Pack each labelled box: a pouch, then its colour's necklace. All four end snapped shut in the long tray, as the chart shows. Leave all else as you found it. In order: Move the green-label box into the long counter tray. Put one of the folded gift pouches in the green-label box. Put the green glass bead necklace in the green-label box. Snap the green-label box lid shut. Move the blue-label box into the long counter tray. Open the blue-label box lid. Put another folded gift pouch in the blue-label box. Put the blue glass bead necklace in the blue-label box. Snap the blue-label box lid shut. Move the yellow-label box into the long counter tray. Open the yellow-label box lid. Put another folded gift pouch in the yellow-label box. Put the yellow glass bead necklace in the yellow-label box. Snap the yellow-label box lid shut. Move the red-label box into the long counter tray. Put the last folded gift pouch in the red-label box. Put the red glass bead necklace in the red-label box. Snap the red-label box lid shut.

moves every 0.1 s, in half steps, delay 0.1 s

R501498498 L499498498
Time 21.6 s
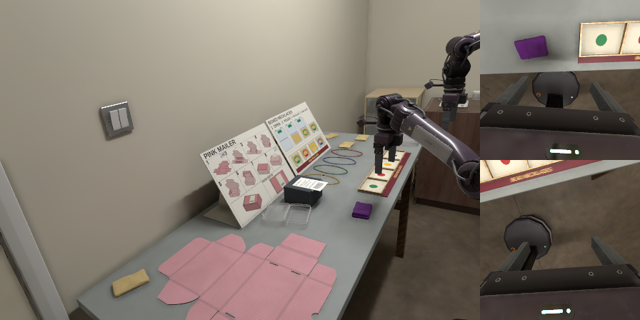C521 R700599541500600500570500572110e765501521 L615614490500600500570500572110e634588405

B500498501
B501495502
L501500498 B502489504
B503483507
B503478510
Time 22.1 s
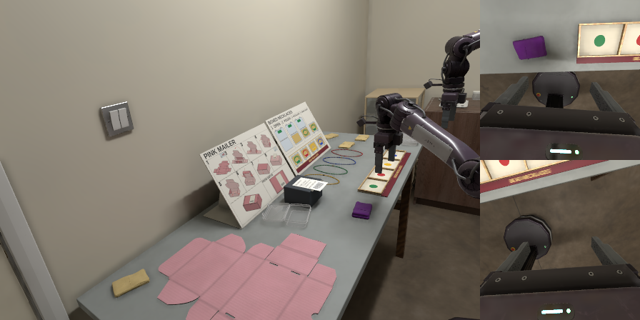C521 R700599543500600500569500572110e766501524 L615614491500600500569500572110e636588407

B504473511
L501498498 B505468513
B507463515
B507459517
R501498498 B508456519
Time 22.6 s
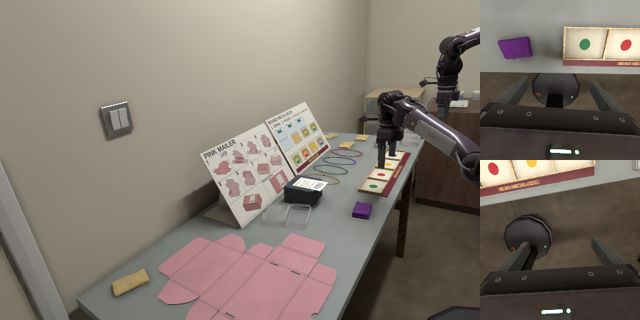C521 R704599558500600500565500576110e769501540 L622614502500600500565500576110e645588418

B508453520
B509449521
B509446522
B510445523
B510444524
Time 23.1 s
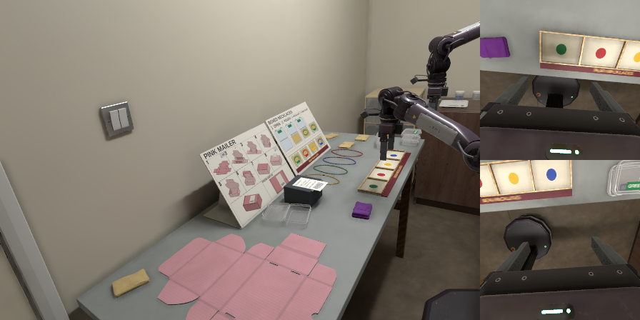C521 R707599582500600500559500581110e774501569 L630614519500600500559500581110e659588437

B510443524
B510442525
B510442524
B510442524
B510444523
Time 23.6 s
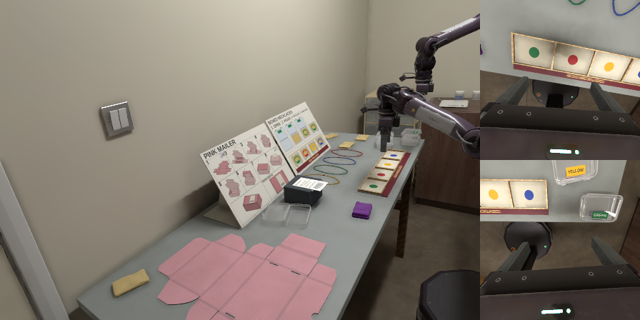C521 R708599607500600500552500585110e776501603 L637614538500600500552500585110e675588461

B509446523
B509448522
B509450521
B508454519
B507458518
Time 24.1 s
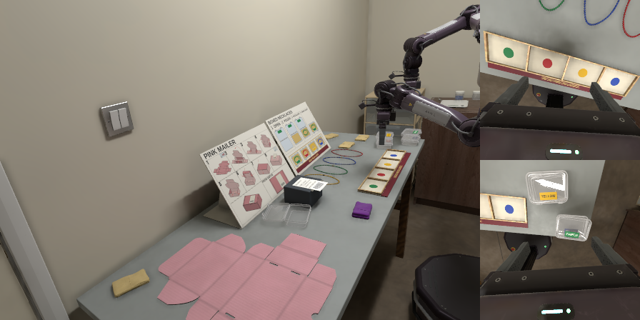C521 R708599635500600500544500590110e776501634 L643614560500600500544500590110e687588484

B506462516
B506465515
B505470513
B504475510
B503481508
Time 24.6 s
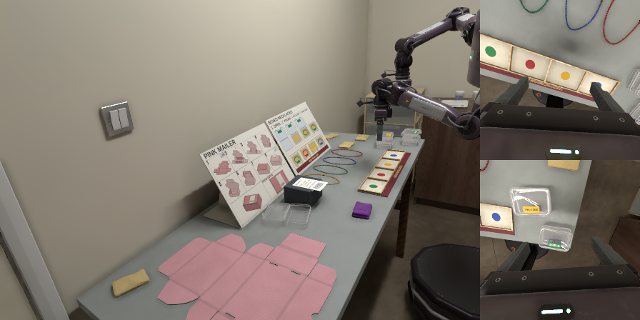C521 R706599652500600500539500592110e774501656 L645614573500600500539500592110e694588500

B502486506
B501491504
hold
hold
hold
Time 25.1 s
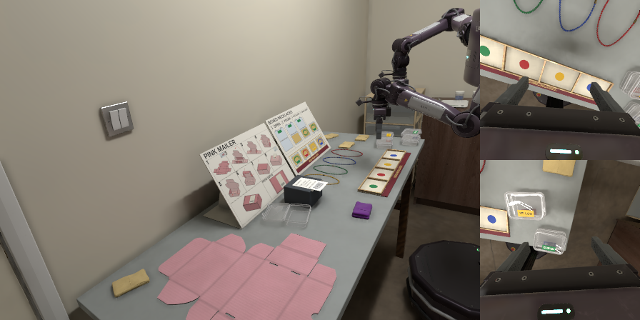C521 R705599656500600500537500593110e773501663 L646614577500600500537500593110e696588506

hold
hold
hold
R503502497 L501504498
R503516497e498518501 L501518496e499516502
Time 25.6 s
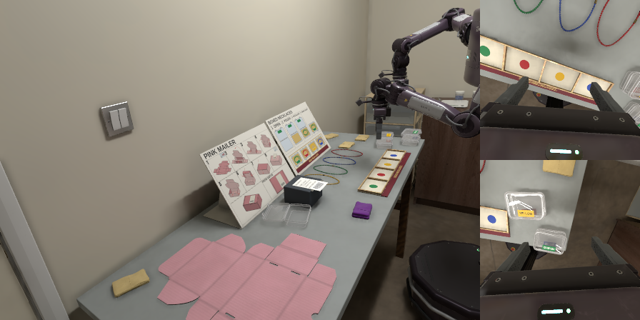C521 R705599656500600500537500593110e773501663 L646614577500600500537500593110e696588506

R503532497e498536501 L501534496e499534502
R501540498e498544501 L501542498e497542503
R501536498e498540501 L501536498e497540503
R503526497e500532500 L501526498e497532505
R503510497 L501510498
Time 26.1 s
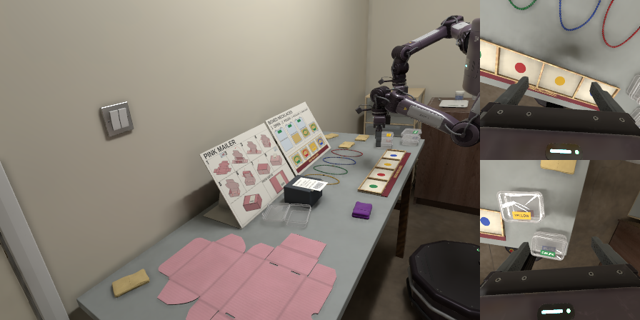C521 R705609656500600500537500593110e773510663 L646624576500600500537500593110e696596506

hold
hold
hold
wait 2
R503498497500498500500
R505500496500494500500
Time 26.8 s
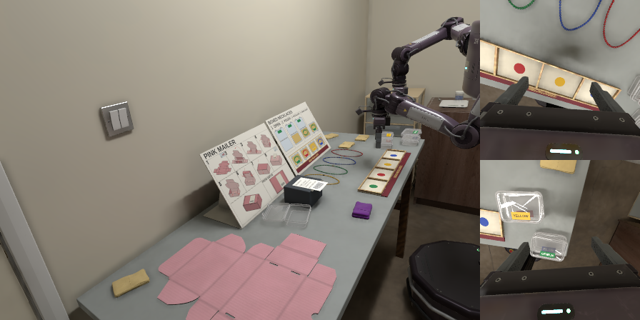C521 R705609656500600500537500593110e773512663 L646624576500600500537500593110e696598506

R507502496498490501500
R507504496496484501500e506492498
R509506495495480504500e503488495
R513508494495476504500e509490495
R515508494495470504500e509492495
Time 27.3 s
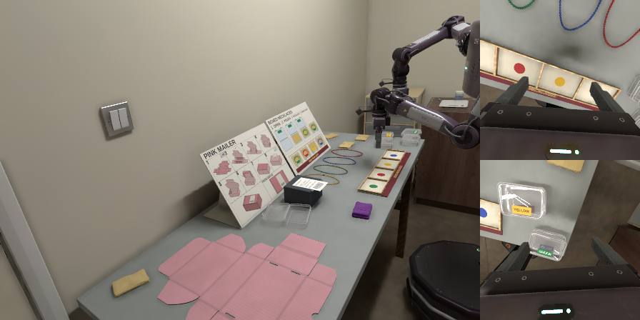C521 R706611656499600497526503597110e774510662 L646624576500600500537500593110e696598506

R517510493493468506500e515494494
R519512493492466508500e516492491
R521512492493464510500e520492490
R523512492493462510500e520490490
R523510492494460514500e521494488
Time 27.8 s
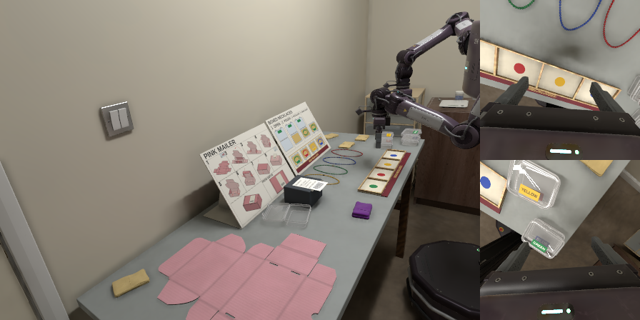C521 R711614654495599489494510599110e778507660 L646624576500600500537500593110e696598506

R522510490494460516500e525498487
R521510486493462519500e529500486
R521510486493464521500e529502486
R518510484496466522500e529502486
R516510483496466524500e529506486
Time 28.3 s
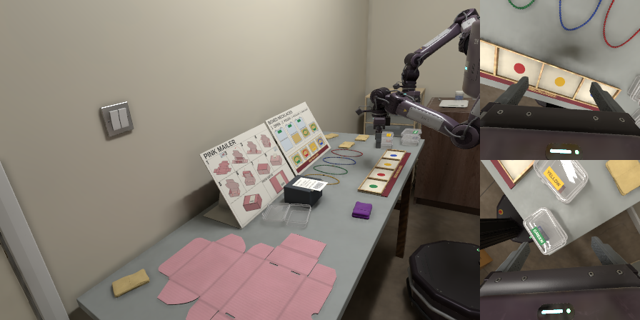C521 R716617652485597479457513589110e786505656 L646624576500600500537500593110e696598506

R514508482496468524500e529508486
R510506483498472523500e527508486
R507506481500476523500e525510487
R505506482500478521500e524510489
R505504482501482518500e520510490
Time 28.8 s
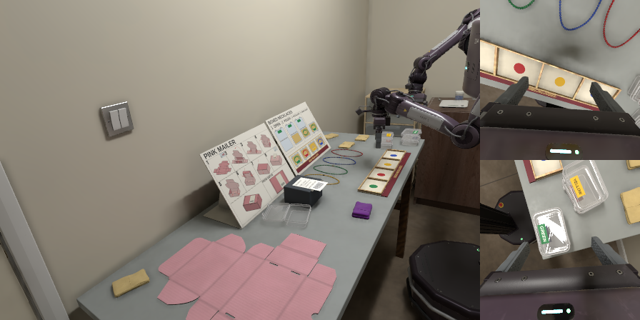C521 R719620648471591471432502573110e794506652 L646624576500600500537500593110e696598506

R504502484501486518500e516508489
R501502487500488515500e513506494
R501500489501492510500e507508496
R500500494502496506500e506504498
R503500495
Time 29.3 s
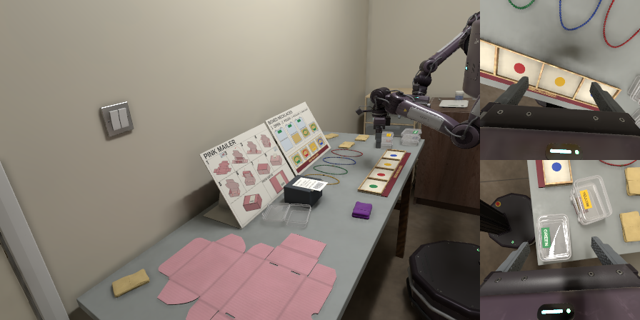C521 R720621644462586467423490563110e799508649 L646624576500600500537500593110e696598506

hold
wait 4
R501496496
hold
hold
hold
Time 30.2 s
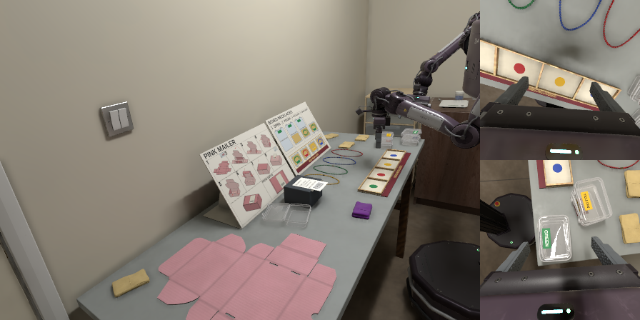C521 R720621644462586467423490563110e799508649 L646624576500600500537500593110e696598506

L498500499
L491500498502502506500
L481498497501506512500
L470496496502508516500
L455494496504512522500
L445492497504516528500
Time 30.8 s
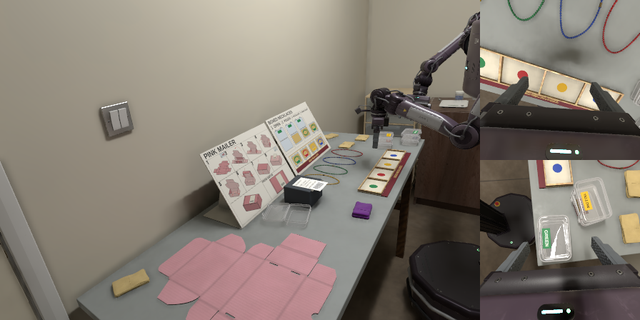C521 R720621644462586467423490563110e799508649 L642624576493600501540502591110e694598504

L437488499503518534500
L431484499504522538500
L427480498505528540500
L425474498504532543500
L425470500500536546500
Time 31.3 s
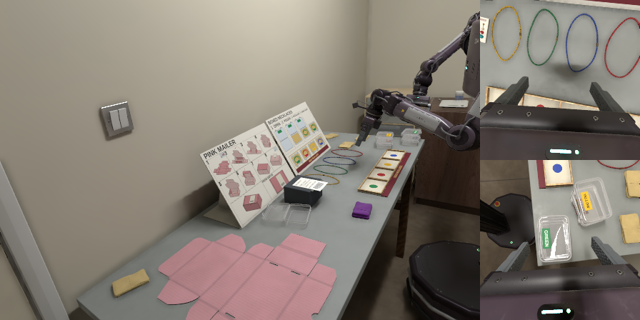C521 R720621644462586467423490563110e799508649 L626622576465593508553513584110e683596493

L427466500498540546500e442470435
L432464496498542546500e448466432
L442464493496546545500e450458427
L451468489493548543500
L462474484490550540500e459442422
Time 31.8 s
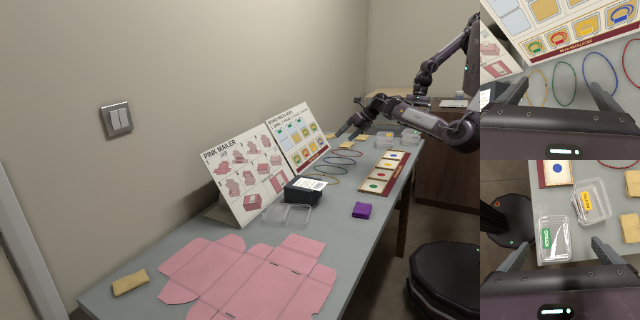C521 R720621644462586467423490563110e799508648 L604612577434569529570544556110e668587475

L472480475487550537500e466436422
L480486466486550531500e472432423
L489496453484548525500e482428422
L493504438483544521500e493426423
L497510424482542517500e502426425
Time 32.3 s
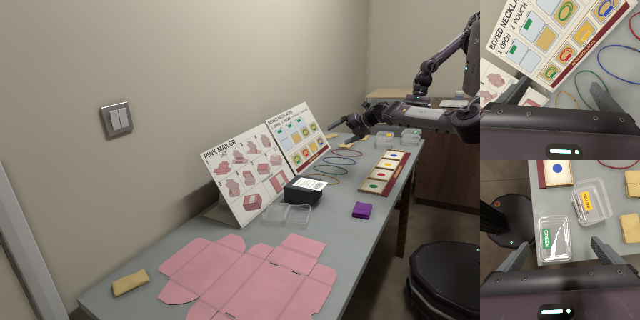C521 R720621644462586467423490563110e799508649 L597608571432553551569570520110e660569453

L503514414481538514500e511426428
L510514410483534507500e519428434
L515512404485532504500e526428439
L521510403486528502500e532434445
L525506404489524499500e537438452
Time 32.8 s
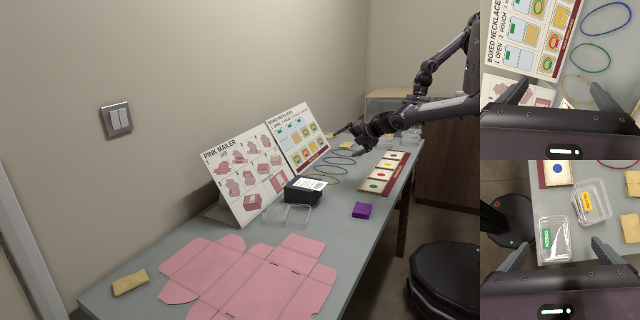C521 R720621644462586467423490563110e799508648 L597611549447555565560578483110e664549434

L528502407491522496500e541442455
L531500412493520496500e540448464
L532498420496516495500
L532494429498512494500
L532494437498510494500
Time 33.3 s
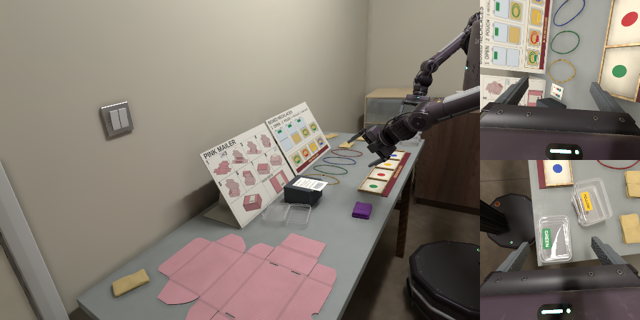C521 R720621643462586467423490563110e799508649 L605612521463562570555575463110e675533422

L529492448499508496500
L525494458501506496500
L521494465501506496500
L516494475501504498500
L510496485
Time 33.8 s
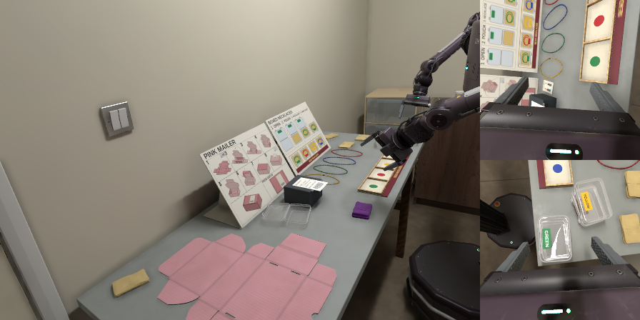C521 R720621643462586467423490563110e799508649 L613611507471564572555572458110e684525418

hold
hold
R501502496500500500492 L502504499
R496520485 L502528499
R492540473 L502556501
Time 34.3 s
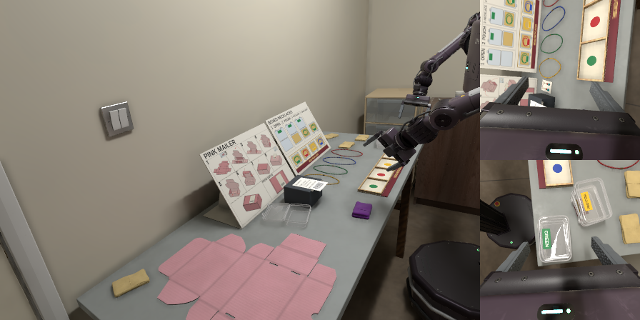C521 R720621643462586467423490563110e799508649 L614611506472563572555572458110e685524417

R494556479500502500500 L503574503
R498562492 L503578503
R501554498 L505566503
R502540499 L504550501
R504520499 L504526499
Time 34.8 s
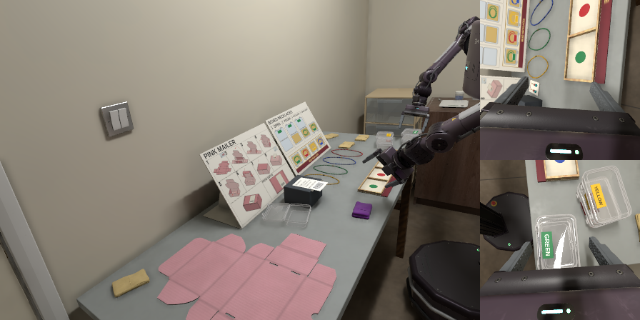C521 R718635639461586467423490563102e792516656 L614629507472563572555572458110e678533421

hold
R502498499 L501500498
R500498500500500500460
R500498500500500500460
R502498499500500500460
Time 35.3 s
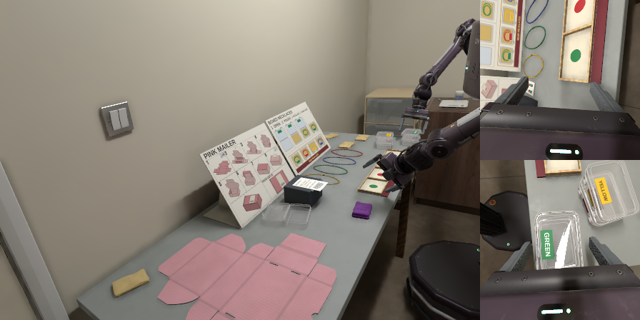C521 R718638639461586467423490563102e791517657 L614633506472563572555572458110e677535422

hold
hold
R502500499500500500460
R502500499500500500460
R502500499500500500490
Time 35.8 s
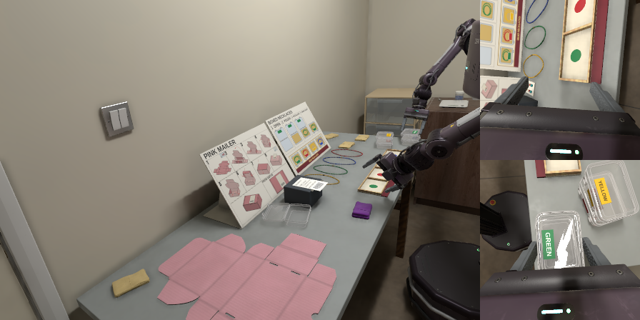C521 R718638639461586467423490563078e791517657 L614633507472563572555572458110e677535422

R502496499500500500490
R502470499500500500490 L502498499
R496444495
R477436471
R455442444
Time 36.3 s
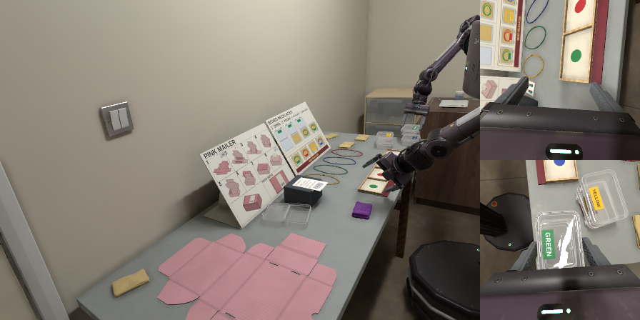C521 R717630639461586467423490564077e794514654 L614633507472563572555572458110e677535422

R440460427
R432480419500498500500
R431494416
R431498416
R433498417
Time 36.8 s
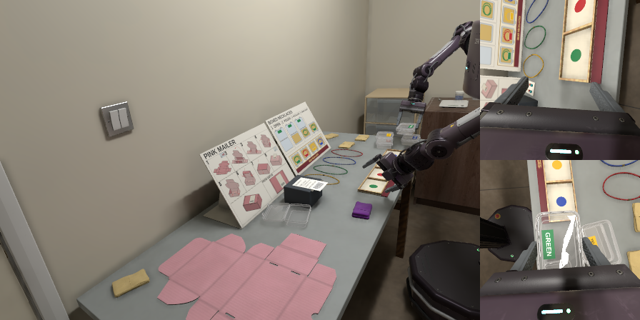C521 R700623618462586467423490563077e788520658 L614633506472563572555572458110e677535422

R433498415501498502500
R433498415
R431500418e392570514
R431500418e383562504
R431498418
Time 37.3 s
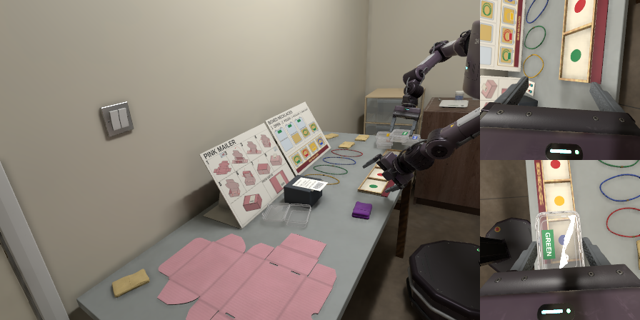C521 R680623595462586467422489562077e764539666 L614633506472563572555572458110e677535421

R433498415498498501500
R433498415
R433498417
R433498417e386532449
R433500417500498500500
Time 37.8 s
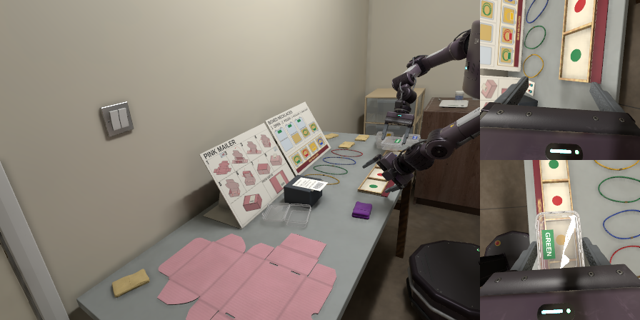C521 R662623574462586466422490561077e732554659 L614633506472563572555572458110e677535421

R433498417
R433496417
R434498419
R434498419
R434498419501498502500e431498416
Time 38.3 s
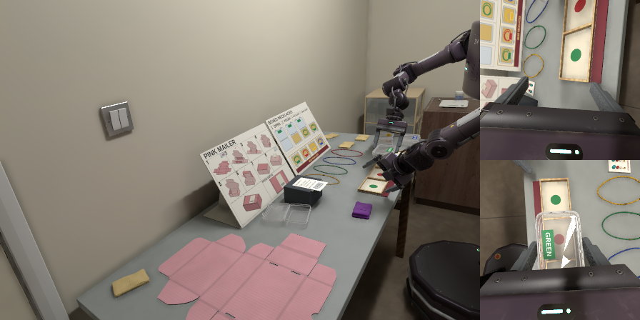C521 R641624549463586466421490561077e705560640 L614633506472563572555572458110e677535421

R434500419e436492412
R435508423
R444526433
R456544448
R474550468
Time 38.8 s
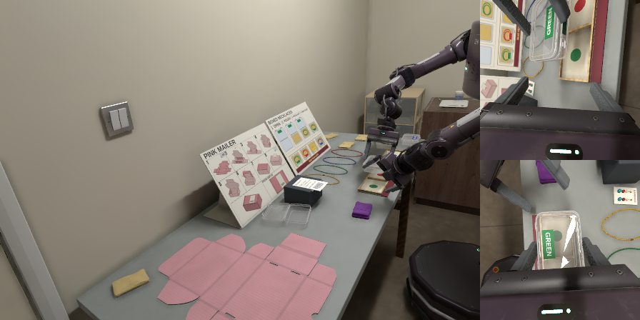C521 R623628527463586466421490560077e690560617 L614633506472563572555572458110e677535421

R490544488
R500524500
R502506501
hold
hold
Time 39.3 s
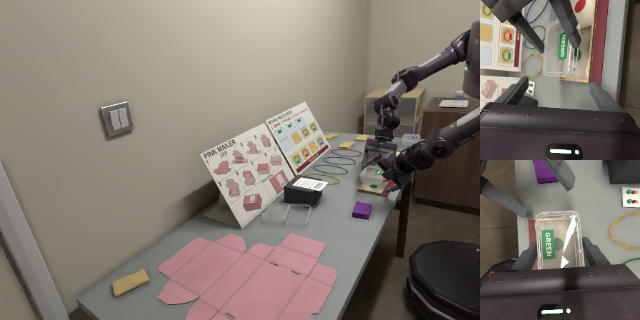C521 R620636524463586466421489560077e689563610 L614633506472563572555572458110e677535421

hold
hold
R504498505
L505496503
hold
hold
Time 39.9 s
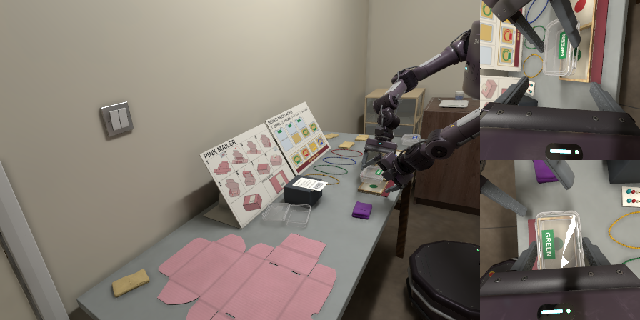C521 R620636525463586466421489560077e689563610 L614633506472563572555572458110e677534421

hold
R505512496491500496500 L512500520
R507524494482500495500 L520502540
R506526498480500495500 L522502550
R504518501484498494500 L522500548
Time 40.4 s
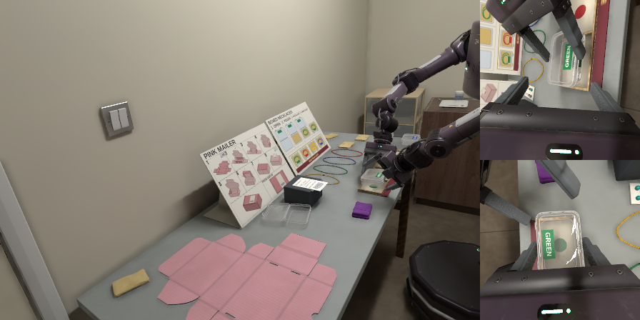C521 R621639524465584458420497561077e691565611 L617633512472563572555572458110e676536422

R504512501491498496500 L511500530
R505508503 L498502515
R503504510 L494502514
R502500514 L495498518
R505500509503500503500 L498496515
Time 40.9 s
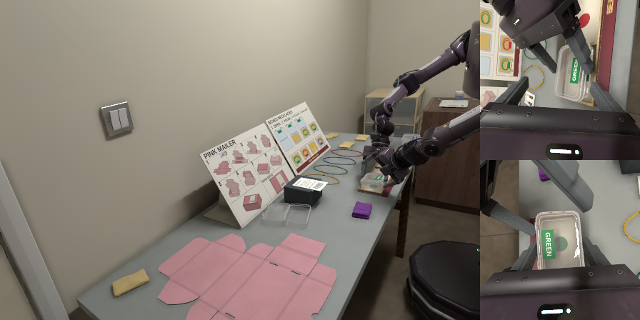C521 R621642525467582454420502560077e693568612 L618634519472563572556572458110e674539424

R507504502509500504500
R507508496513498503500
R509512495516498504500 L502496499
R509514495516500504500 L500494500
R511514495513498503500 L498494501
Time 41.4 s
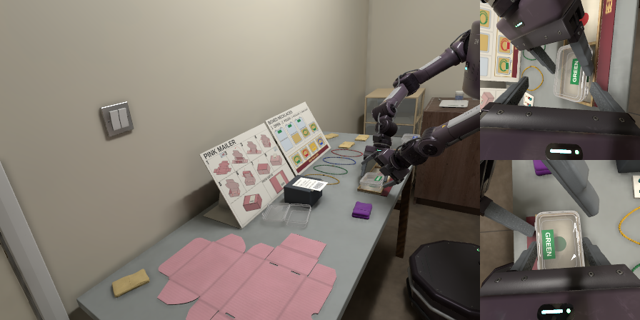C521 R621644525464584460421494561077e692567611 L618635519473564572556571458110e673540424

R509510495506498500500
hold
hold
R508502500495498497504 L506494498
R506496500488498495500 L511490495
R503490503481498493500 L510492497
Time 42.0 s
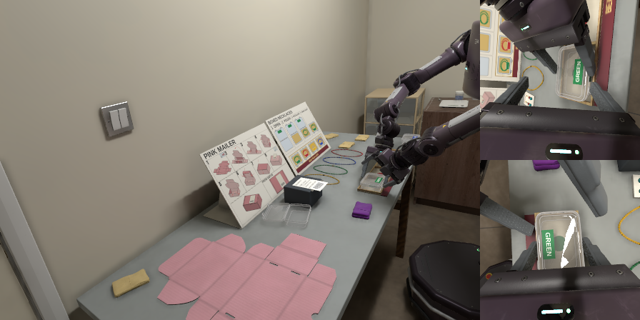C521 R621645525462586465421490560077e691567609 L618634519472564572556572458110e674539424

R502486506477498492500 L505496503
R500488506484500496500 L497500505
L494504508
L492504508
L493502506
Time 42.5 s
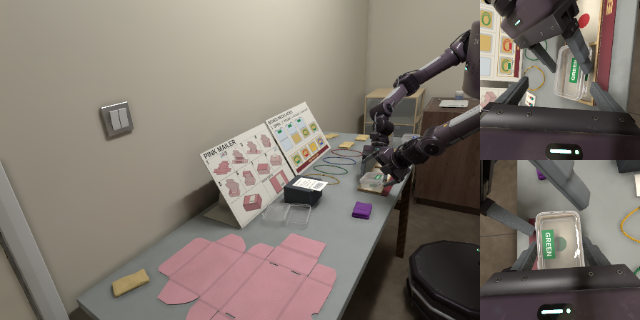C521 R621642526467582453420502560078e694568613 L618634519472563572555572458110e674539424

L497498505
hold
hold
R506500498502498501500 L499496504
R508504498509498502500
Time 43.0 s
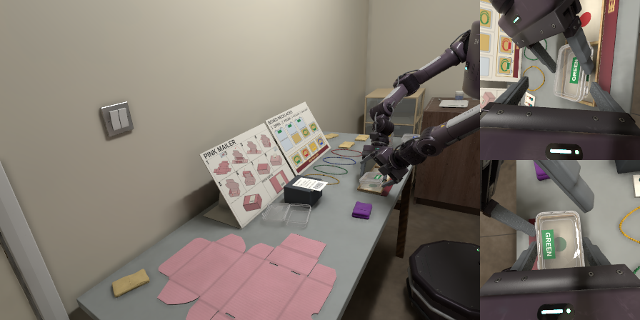C521 R621642526466582454421501561078e693568613 L617634520472564572556572458110e673540424

R509508495513498503500 L499498502
R509510493513498503500 L498500501
R507510496509498502500
hold
hold
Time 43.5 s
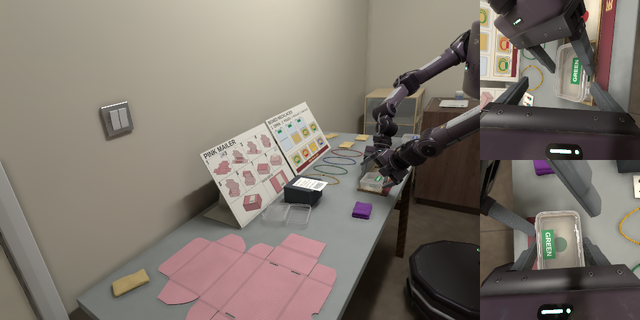C521 R621644525464585461421494561078e692567610 L617635519473564571556571457110e673540425

hold
hold
R510508497506498500500 L501492502
R510510497509498502500 L502490499
R510510497506498500500
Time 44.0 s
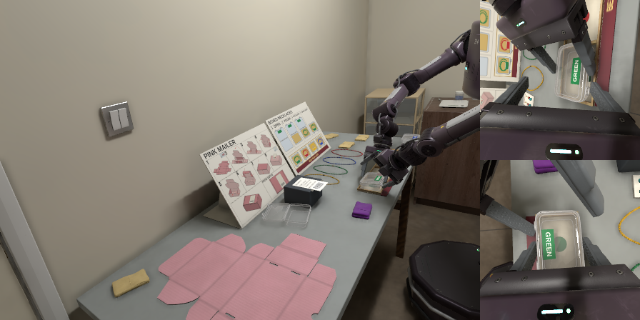C521 R621644525463585462421493561078e692567610 L617635520473564572556571458110e673540425

hold
hold
R502498501500500500500
hold
hold
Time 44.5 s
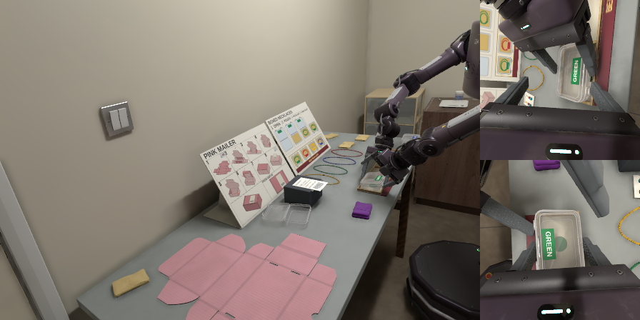C521 R621644525462586466421489560079e691567609 L618635519472564572556571458110e673540424

hold
R502498501500500500500
hold
hold
hold
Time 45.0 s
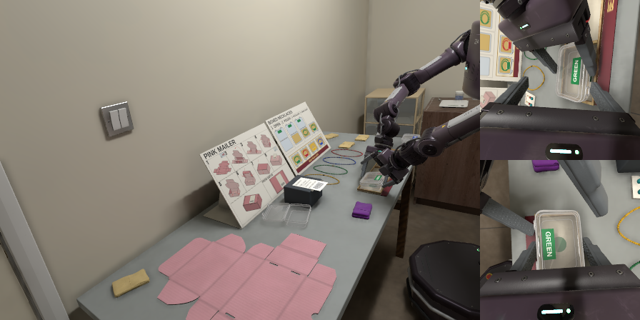C521 R621644525462586465421490561079e691567609 L617634519472564572555572458110e673540424

hold
R504500501500500500523
hold
hold
hold
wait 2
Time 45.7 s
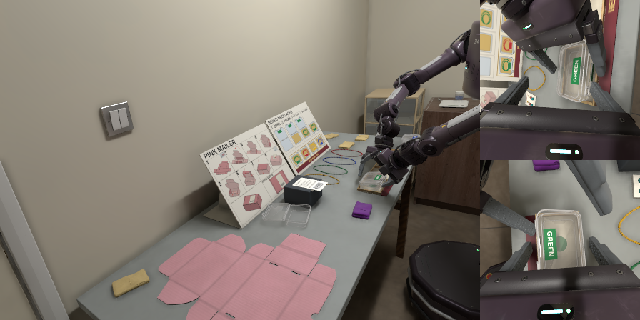C521 R621644525462586465421490561102e692567609 L617634520472563572555572458110e673540424

R513480509502498499500 L502494501
R531450520 L502486499
R540440532 L499474502
R538456539 L494464508
R533472543 L487456514
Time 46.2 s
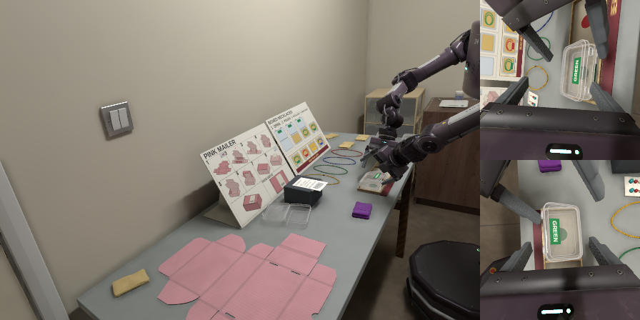C521 R627635530463586466421489560102e693565616 L617630520472563572555572458110e674538424

R530476541 L478454517
R523482554499500498476e517486547 L471456523
R509494578501500496500 L464458529
R501502599503502495500 L458466535
R499504606501502496500 L453474538
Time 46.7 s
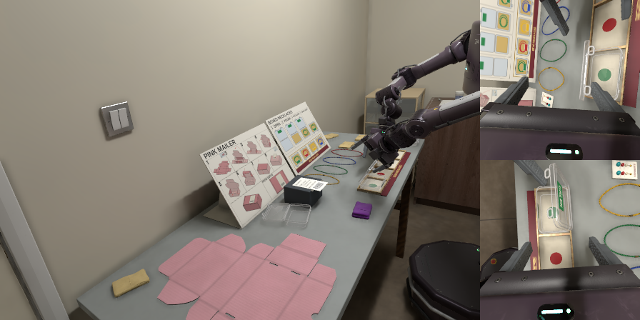C521 R632631544464587466421490560102e699563630 L610620525472563572555572458110e672537424

R499504606501500496500 L451486541
R498504604503502495500 L451498541
R498502604503502495500e526476541 L459508516495504497500
R500502604502502493500 L475510476486512494500
R500502604502502493500 L484510450477518492500
